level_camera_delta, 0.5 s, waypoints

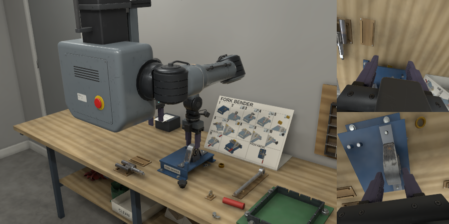R 96 693 1475, 0 100 -1, 75 0 -67, 42. L -84 631 1634, 0 100 0, 66 0 75, 63. Base. Camera 818, -1 34 94, 100 3 0

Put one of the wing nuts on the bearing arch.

R508470449500506500514 L500500500 B500500500
